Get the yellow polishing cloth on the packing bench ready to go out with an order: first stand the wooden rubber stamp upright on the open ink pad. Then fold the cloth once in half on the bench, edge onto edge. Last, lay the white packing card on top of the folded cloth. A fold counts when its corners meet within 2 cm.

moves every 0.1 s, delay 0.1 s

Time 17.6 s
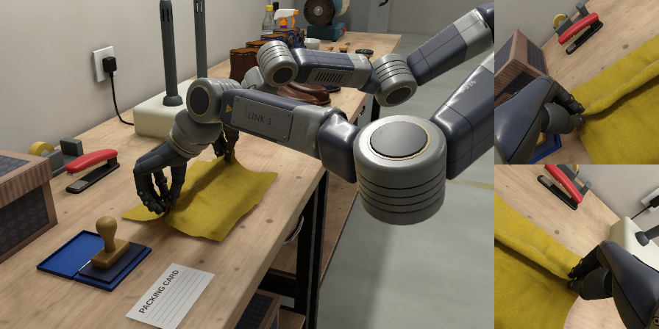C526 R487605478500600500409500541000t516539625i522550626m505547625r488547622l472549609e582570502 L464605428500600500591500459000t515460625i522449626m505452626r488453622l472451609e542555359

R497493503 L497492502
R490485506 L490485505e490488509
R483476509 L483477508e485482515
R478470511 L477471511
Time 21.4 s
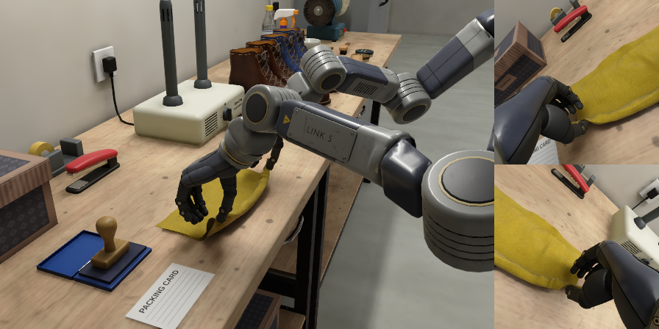C526 R508605469500600500409500541021t515529624i521565625m504565625r487565622l472567609e592581504 L485605418500600500591500459021t515471624i521435626m504435625r488435622l473433609e555559344

R507486498 L506486498
R507479498t500497500 L507479498
R505476499e491490502 L506475499
R503479500 L503479500
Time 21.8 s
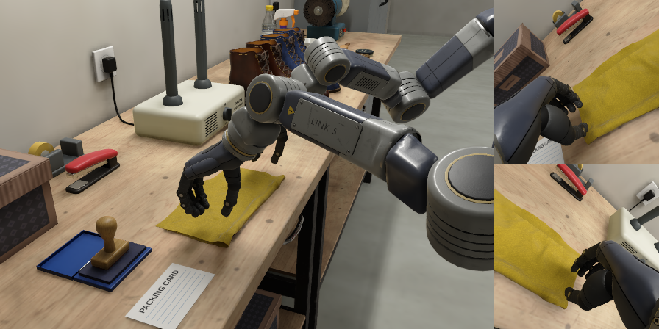C526 R510599468500600500409500541028t515525624i521568625m504569625r487569622l472571609e589579504 L487599417500600500591500459028t515475624i521432626m504432625r488431622l473429609e555555342

R502485501 L502485501
R502492500 L502492501
hold
hold
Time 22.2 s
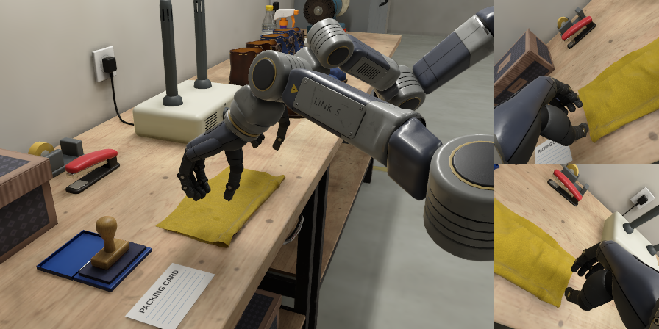C526 R510593468500600500409500541028t515525624i521569625m504569625r487569622l472571609e588577504 L487593417500600500591500459029t515475624i521432626m504432625r488431622l473429609e555554342

L501499500
hold
hold
R501500501
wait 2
R498504503499500498500 L498503503499500498500
R494508505498500496500 L494507507498500495500e486494510
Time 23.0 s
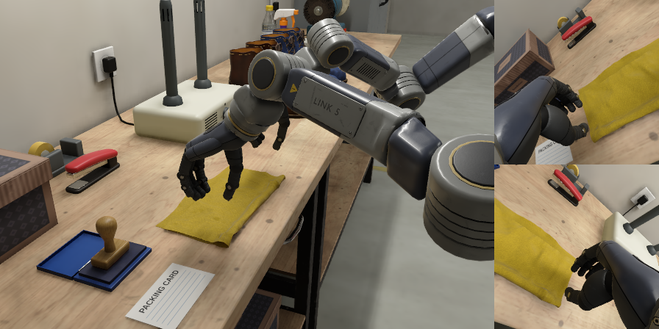C526 R510593468500600500409500541028t515525624i521569625m504569625r487569622l472571609e588577504 L487593417500600500591500459029t515475624i521432626m504432625r488431622l473429609e555554342

R488513507496500493500 L489512511497500493500e480493517
R485517509496500491500 L485516513496500492500e477495524
R484518510496500491500 L484518514495500491500e476495528
R485518510496500491500 L485518514496500491500
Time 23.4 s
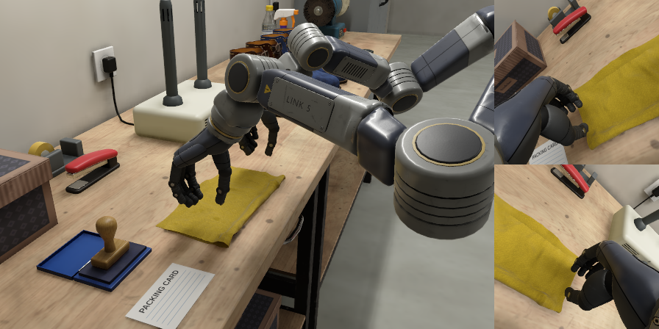C526 R506599471510599495409511541028t515525624i521569625m504569625r487569622l472571609e586575503 L482599421510599496591489460029t515475624i521432626m504432625r488431622l473429609e547551349

R488517508 L488517511498500494500
R492516506499500499500 L492516507
R496513503 L496513504
R499510502 L499510502
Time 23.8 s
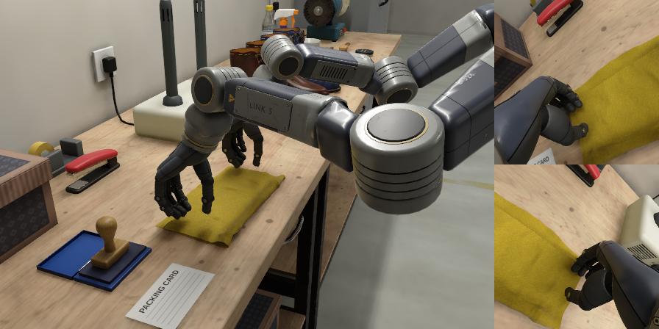C526 R500608474519598492411521540028t515525624i521569625m504569625r487569622l472571609e583572502 L477607426520598492589479460029t515475624i521432626m504432625r488431622l473429609e541552359

R500507502 L500507502
R500504502 L500505501
R500502501 L499502501
R500501501 L499501502
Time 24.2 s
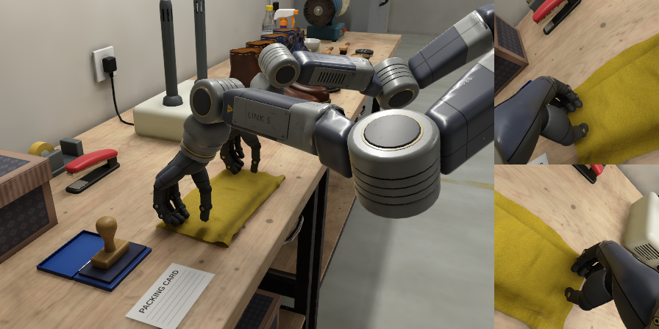C526 R499611475519598491411521540028t515525624i521569625m504569625r487569622l472571609e583572501 L476611426519598492589479460029t515475624i521432626m504432625r488431622l473429609e540554360

R498500502 L497499503
R496499503 L495499503
R496499503 L493499504
R496499503 L493499504
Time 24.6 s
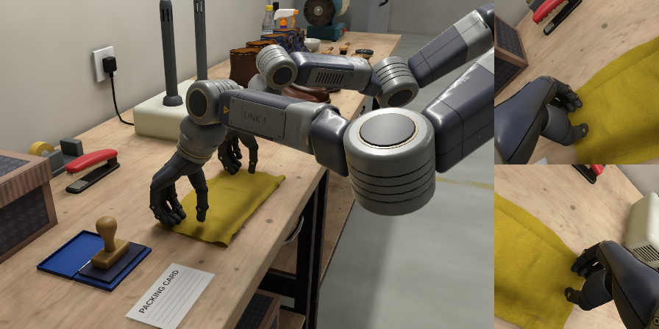C526 R497612476519598491411521540028t515525624i521569625m504569625r487569622l472571609e582571501 L473611427519598492589479460029t515475624i521432626m504432625r488431622l473429609e539554363

R497499502 L495499503
R498499502 L497498503
R499497501 L499496502
R501494501 L500494500
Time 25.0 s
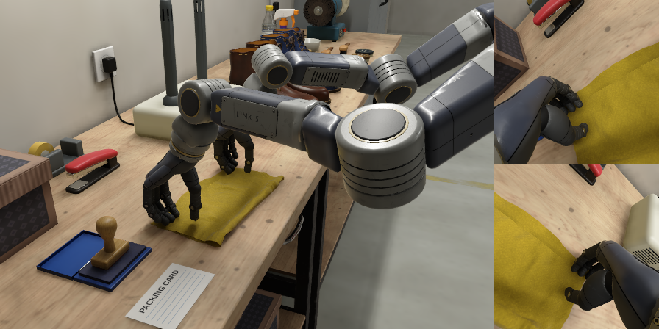C526 R495612476519598491411521540028t515525624i521569625m504569625r487569622l472571609e581570501 L471611429519598492589479460029t515475624i521432626m504432625r488431622l473429609e538553365

R502490501501500501500 L502490500500500502500e499494498
R503487500501500503500 L503487500501500503500e500492494
R507482499502500505500 L507483497502500504500e504495488
R513479498503500506500 L511479494502500506500
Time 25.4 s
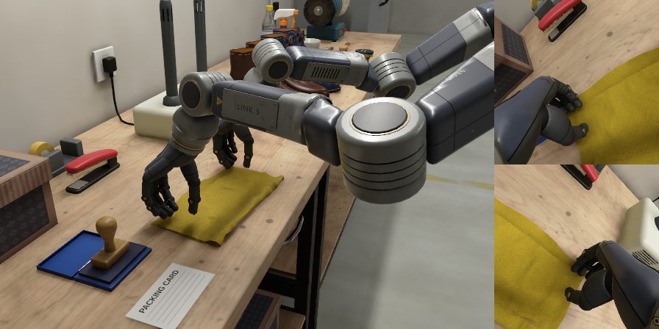C526 R495607476516598493410518540028t515525624i521569625m504569625r487569622l472571609e582570502 L471607428516598493590482460029t515475624i521432626m504432625r488431622l473429609e539551361

R520478496503500507500 L517477490503500507500
R525479494503500507500 L522478487503500507500
R524482495503500506500 L521482487503500507500
R521485496502500505500e507507507 L518485490502500506500
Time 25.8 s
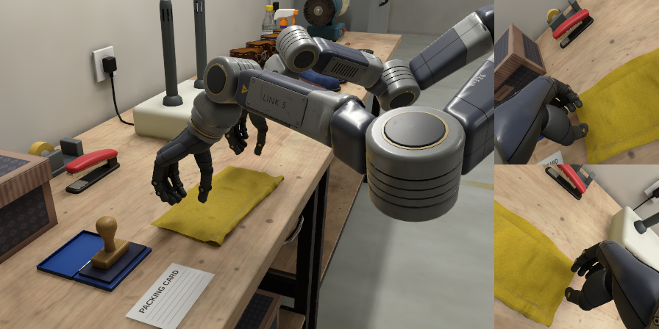C526 R502599474506600497409507541028t515525624i521569625m504569625r487569622l472571609e586575504 L477598424507600497591492459029t515475624i521432626m504432625r488431622l473429609e544551352

R515490498501500504500 L513489493502500503500
R509493499501500502500 L508493496501500502500
R505496500501500501500 L504496499
hold
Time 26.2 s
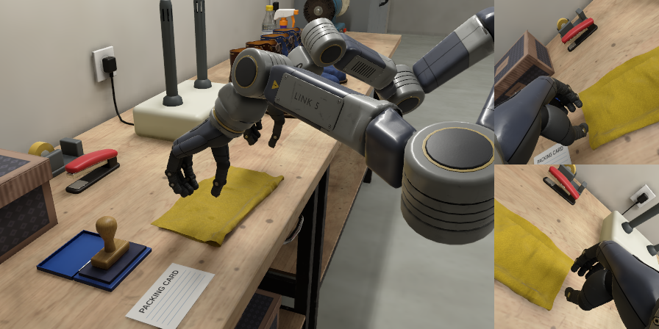C526 R509594473500600500409500541028t515525624i521569625m504569625r487569622l472571609e588578506 L482593421500600500591500459029t515475624i521432626m504432625r488431622l473429609e550552345

L502499500
hold
R501500500500499500500t500495500i500504500m500504500r500505500l500505500 L502500501500501500500
R497501498502494501500t500489500i500511500m500511500r500511500l501509500 L500501502500502499500
R492503495504488502500l501509500 L499503502499504498500
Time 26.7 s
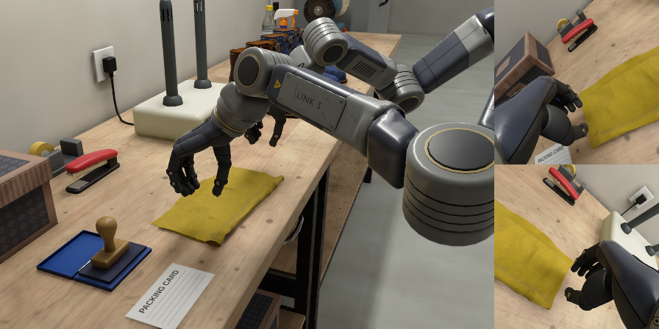C526 R509594473500600500409500540030t515525624i521569625m504569625r487570622l472572609e589578506 L482593421500600500591500459029t515475624i521432626m504432625r488431622l473429609e550552345

R489504494504485502500l500507500 L498503502498505498500
R488504495504484502500t500497500 L498504503498505498500
R489504495505484503500 L498504503498506498500e494495505
R489504494505484503500 L498504503498506498500
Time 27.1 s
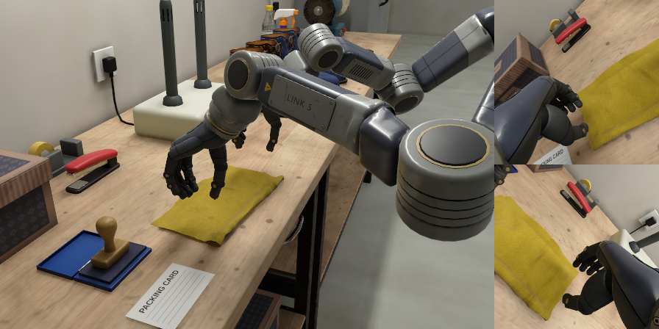C526 R503596470496600507402495517050t515515624i521579625m504580625r487580622l473582609e588577508 L481596422504600497588495452029t515475624i521432626m504432625r488431622l473429609e548551347

R490504493505484503500 L498504503498506498500
R489504494504484503500 L498505503499506498500
R489504495504484503500 L498504503499505497500
R489504495505485503500 L499504503498505497500
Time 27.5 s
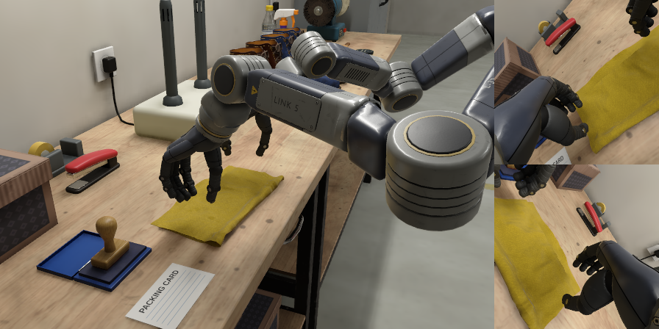C526 R497598468490599513401491492051t515514624i521579625m504580625r487580622l472582609e588576509 L480598422507600494582491444029t515475624i521432626m504432625r488431622l473429609e546550350

R489504495505485503500 L499504503498506498500
R490504494504484502500 L498505502498506498500
R490504494504484502500 L498505503498506498500
R489504495504484503500 L499504503498505498500
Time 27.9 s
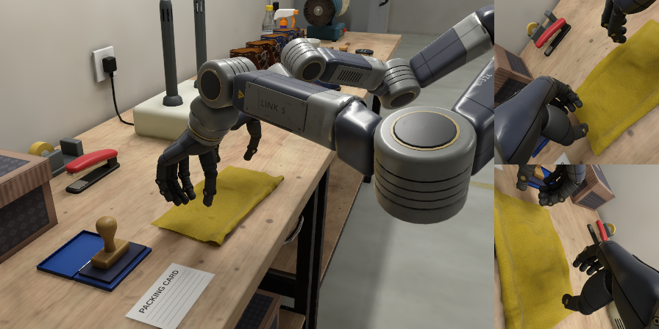C526 R491600465483597517406489467051t515514624i521579625m504580625r487580622l472582609e586573509 L478600423510599490577486437029t515475624i521432626m504432625r488431622l473429609e543550353

R489504495505484503500 L499504503498505497500
R490504495505485503500e493491501 L498505503499506497500
R490504494504484503500 L498505503499506498500
R490504495504484502500 L499505502498505498500
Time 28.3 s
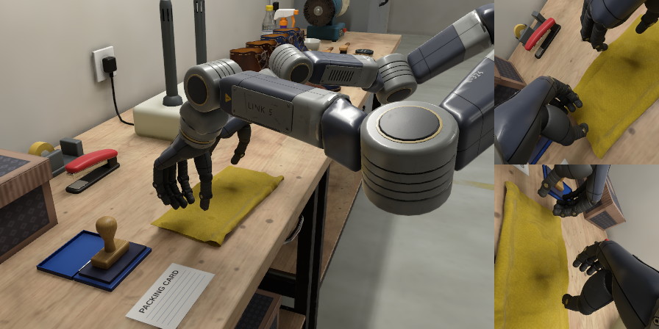C526 R486602463474595519417489445051t515514624i521579625m504580625r487580622l472582609e584570510 L477603424514598487570481431029t515475624i521432626m504432625r488431622l473429609e541550356

R490504494505484502500 L499505502
R490504494505484503500 L498506503
R489503495504484503500 L498508502
R489504495504485503500 L498508502e498501505
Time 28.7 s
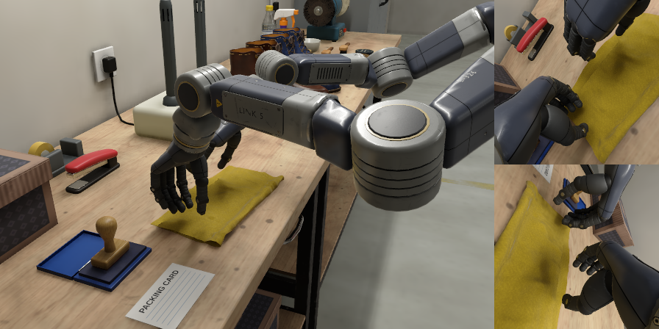C526 R481604460468593519432491427051t515514624i521579625m504580625r487580622l472582609e581567508 L476605425515598485568479429029t515475624i521432626m504432625r488431622l473429609e540551358

R489506495504488503500 L499507502e498500504
R489509496503491502500 L499506502
R492513498501495501500 L500505501
R496516500 L501503501
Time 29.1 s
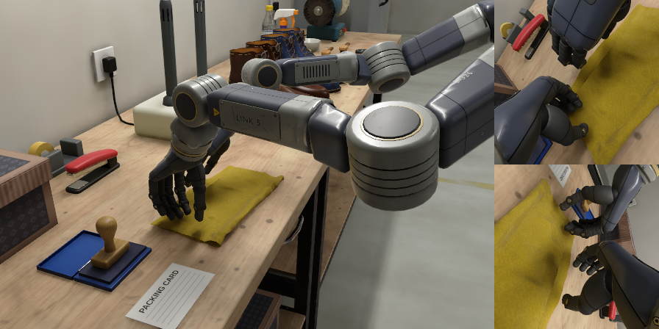C526 R474607458461591518447494416051t515514624i521579625m504580625r487580622l472582609e577563502 L475609426515598485568479429029t515475624i521432626m504432625r488431622l473429609e540551360

R499513501 L501502501
R501508501 L500503501
R503504501 L500502501
L499501502
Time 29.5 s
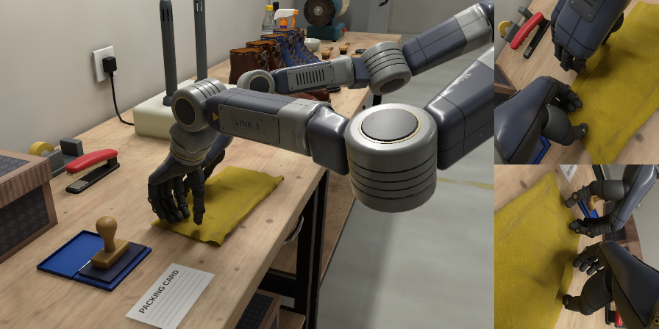C526 R473613458461590517448493415051t514514624i521579625m504580625r487580622l472582609e577563499 L474611426515598485568479429029t515475624i521432626m504432625r488431622l473429609e540552361

L496500504
L494500505
Rt503500501 L493499505
L493499506
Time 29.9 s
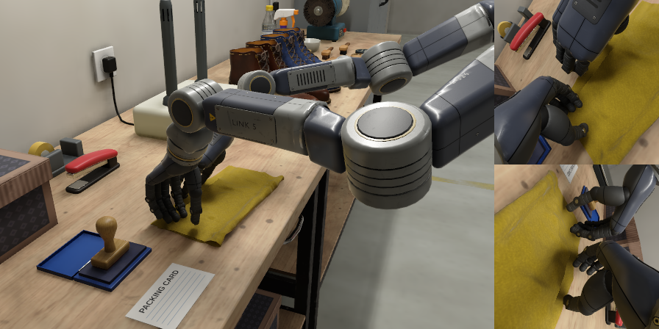C526 R473613458461590517448494415051t513514624i521579625m504580625r487580622l472582609e577563499 L472611427515598485568479429029t515475624i521432626m504432625r488431622l473429609e539552363

Rt504500501 L494499506
L495499504
Rt504501500 L497499503
L498499502
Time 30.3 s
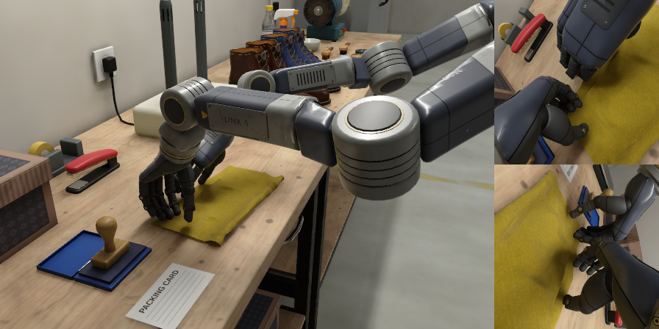C526 R473613458461590517448494415051t514514625i521579625m504580625r487580622l472582609e577563499 L469611429515598485568479429029t515475624i521432626m504432625r488431622l473429609e537552367

Rt504501500
hold
Rt505500500
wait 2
L501497500
L501494500
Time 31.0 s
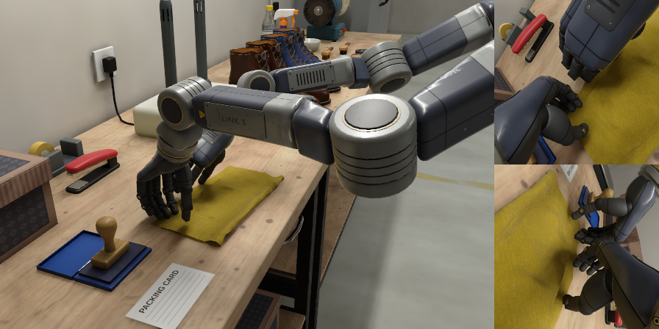C526 R473613458461590518448494415051t514514624i521579625m504580625r487580622l472582609e577563499 L469611430515598485568479429029t515475624i521432626m504432625r488431622l473429609e536552367

Rt505501501 L501488500501497501500
L503482497501494502500
L506477487502491503500e506490480
L510476476503488503500
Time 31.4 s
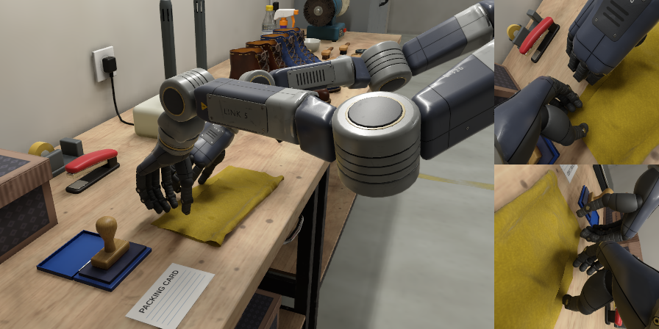C526 R473612458461590517448494415051t515514625i521579625m504580625r487580622l472582609e577562499 L469605428513598487572482434029t515475624i521432626m504432625r488431622l473429609e538549362

Rt505500500 L512478470503487503500
L512481470502487504500
L510486477502490503500
L507491485501494501500
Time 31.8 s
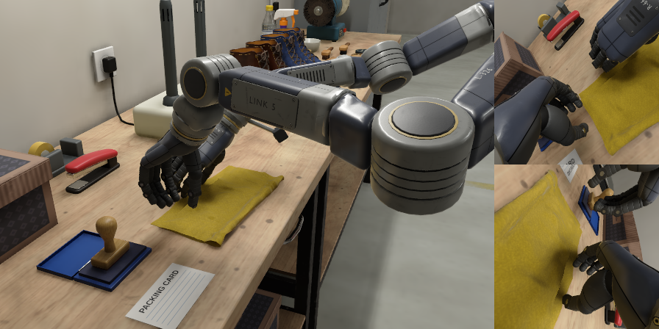C526 R473613458461590518448494415051t515514625i521579625m504580625r487580622l472582609e577562498 L473597417510599493584488447029t515475624i521432626m504432625r488431622l473429609e544548350

Rt506501500 L504496493500497500500
hold
L501499501
hold
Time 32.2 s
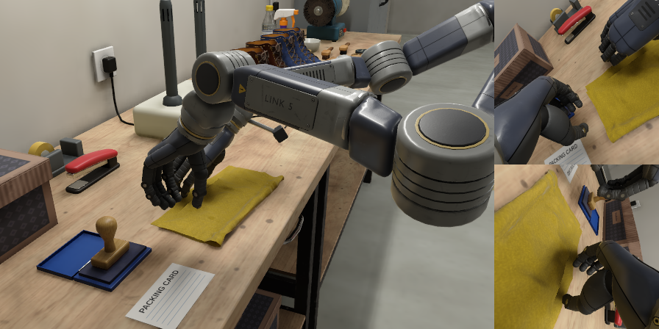C526 R473613458461590517448494415050t515514624i521579625m504580625r487580622l472582609e577562499 L475595413509599495587489452029t515475624i521432626m504432625r488431622l473429609e547548347

L502500501
L507502501499500498500
L514505501498501496500
L523508502497501495500e502498497
L531512502496501493500e503499496
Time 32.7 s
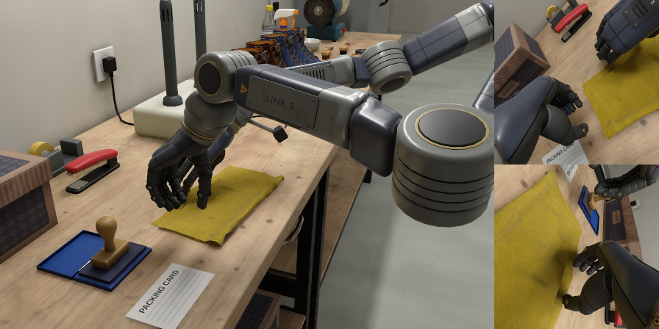C526 R473613458461590518448494415051t515514624i521579625m504580625r487580622l472582609e577562499 L479596413513599493586485451029t515475624i521432626m504432625r488431622l473429609e548547346

L535513502495501491500e502501498
L535514503495500491500e501503500
L527515503496500494500e501503500
L518517502498501496500
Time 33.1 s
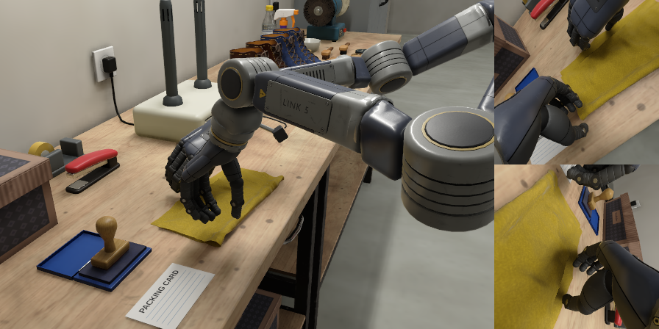C526 R473613458461590518448494415051t515514624i521579625m504580625r487580622l472582609e577562499 L492602413524596486583473452029t515475624i521432626m504432625r488431622l473429609e549548345

Rt506500501 L508515502
L500513503
L497510503
L497507502
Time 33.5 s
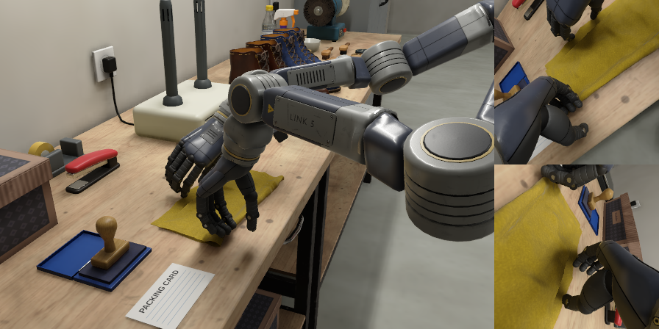C526 R473612458461590517448494415051t515514625i521579625m504580625r487580622l472582609e577562498 L496609414527595485582469452029t515475624i521432626m504432625r488431622l473429609e550551346

L498505502
L498503502
L496502503
L494500504
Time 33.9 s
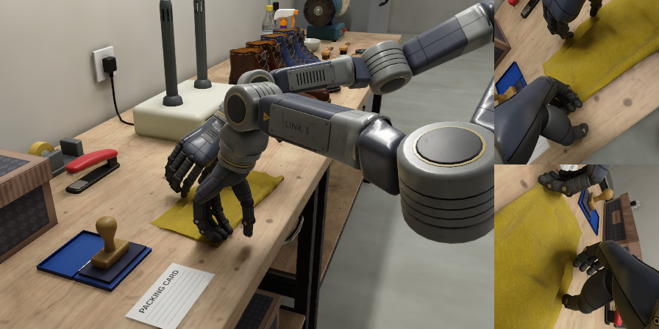C526 R473612458461590518448494415051t515514625i521579625m504580625r487580622l472582609e577562498 L495611415527595484582469452029t515475624i521432626m504432625r488431622l473429609e549552347

Rt506500500 L492500505
L491499505
L490499505
L490499505
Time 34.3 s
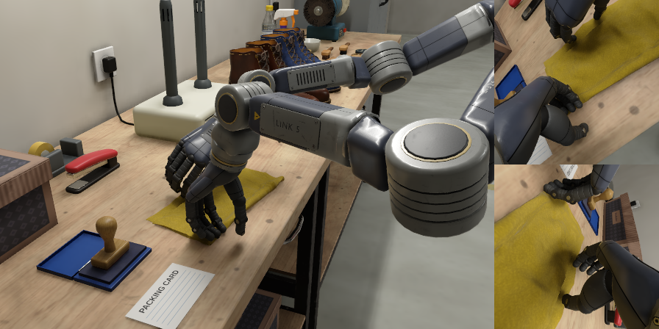C526 R473612458461590517448494415051t515514625i521579625m504580625r487580622l472582609e577562498 L491611417527595485582469452028t515475624i521432625m504432625r488431622l473429609e546552350

L491499506
L493499505
Rt506500499
hold
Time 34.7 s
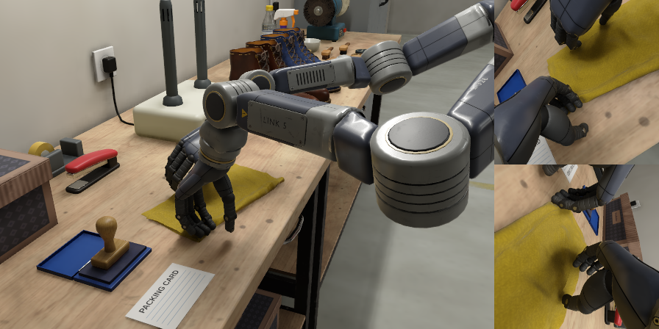C526 R473612458461590518448494415051t515514625i521579625m504580625r487580622l472582609e577562499 L487611419527595485582469452028t515475624i521432626m504432625r488431622l473429609e544552353

L501500500
hold
R503503501t506501501 L501499500e498496501
R502498501 L502496500
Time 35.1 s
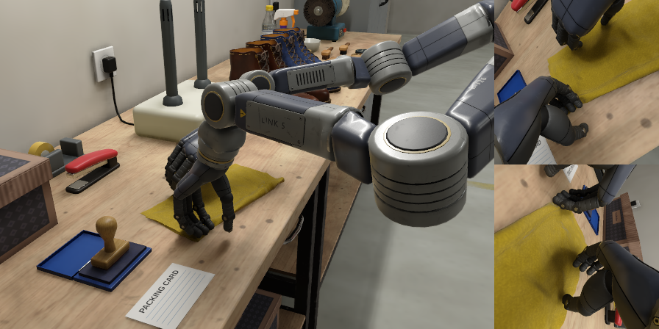C526 R473613458461590518448494415051t515514623i521579625m504580625r487580622l472582609e577562499 L487611419527595485582469452028t515475624i521432625m504432625r488431622l473429609e544552353

R501494500 L503494499
R497494499502501501500 L502492500
R493495498505502503500t498500500 L499491501500500501500
R491498498506503504500t495499500 L497493501502504504500
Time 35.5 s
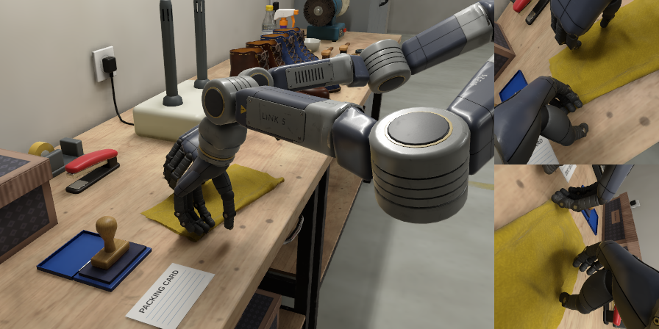C526 R471611458460590520447496415050t521515624i521579625m504580625r487580622l472582609e575560496 L487609419527595485582469452028t515475624i521432626m504432625r488431622l473429609e544550352

R491500498505503503500t495499500 L496497500503507506500
R496502499503502502500 L496501501502505504500
R500503500 L496503503
R503505502t499500500 L498504503
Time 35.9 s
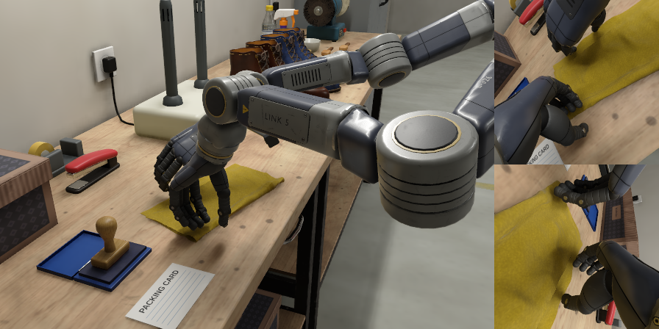C526 R467611457458587527445499417051t516514624i521579625m504580625r487580622l472582609e574557492 L485608419520597486580475445028t515475624i521432626m504432625r488431622l473429609e545551351

R503504501 L500505502
L501506501
L500505501
L498503502
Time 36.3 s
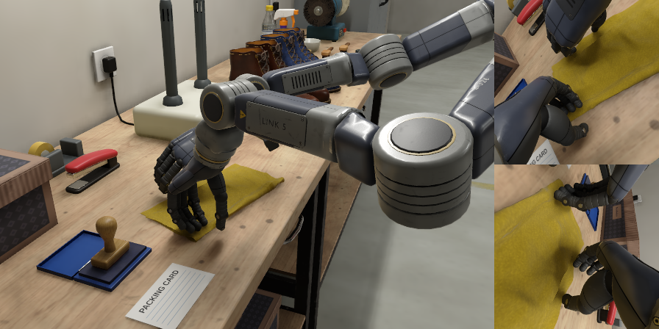C526 R467613457457586527445498417050t515514624i520579625m504580625r487580622l472582609e574557491 L484611419520597486580475445028t515475624i521432626m504432625r488431622l473429609e545552352

L496501504
Ri501501501 L494500505
L493499506
L492499507
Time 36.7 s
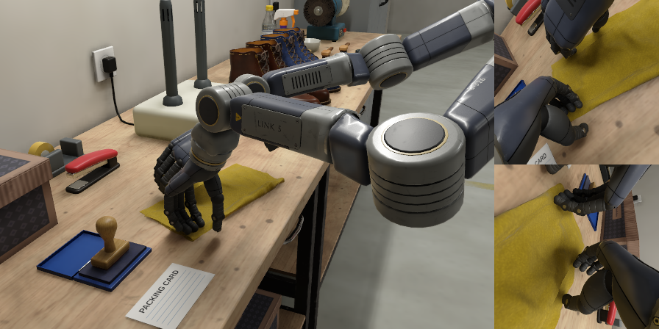C526 R467613457457586526445498417050t515514624i521579625m504580625r487580622l472582609e574557491 L481611421520597486580475445028t515475624i521433625m504432625r488431622l473429609e543552355

L491500508
Ri501502500 L491500507
L492499506e493496509
L493499505e494496508
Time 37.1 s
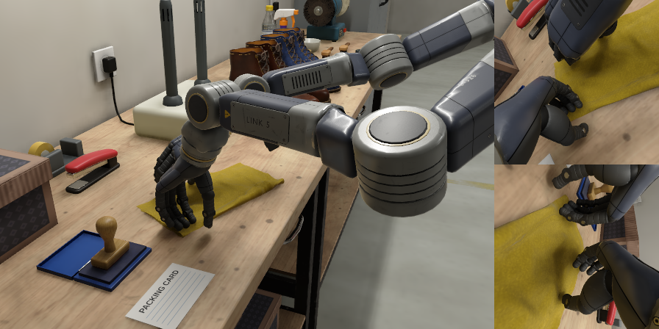C526 R467612457457586526445498417050t515514624i521579625m504580625r487580622l472582609e574558491 L477611424520597486580475445028t515475624i521433625m504432625r488431622l473429609e540551359

L496500504e496499507
Ri501503500 L498500502e498500504
hold
Li500498500
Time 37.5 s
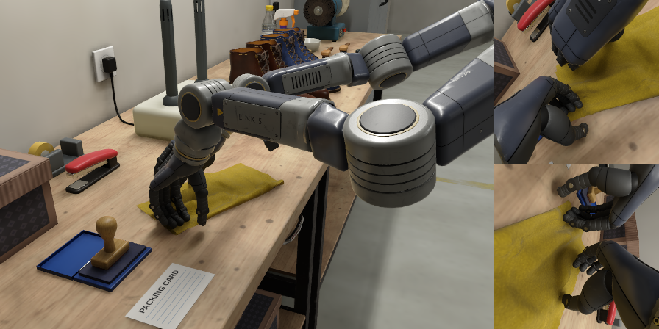C526 R467613457457586526445498417050t515514624i521579625m504580625r487580622l472582609e574558491 L475612425520597486580476445028t515475624i521433625m504432625r488431622l473429609e539551361

hold
Ri501502501
Li500498500
hold
hold
Ri501503500
Li500499501
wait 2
L507500497
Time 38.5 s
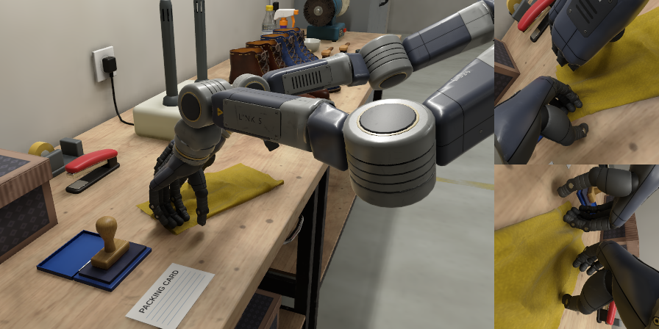C526 R467612457457586526445498417050t515514624i521579625m504580625r487580622l472582609e574558491 L475611425520597486580476445028t515475624i521432626m504432625r488431622l473429609e539551361

Ri502503500 L512501493
L515501491
L516501492
Ri501503501 L516501495
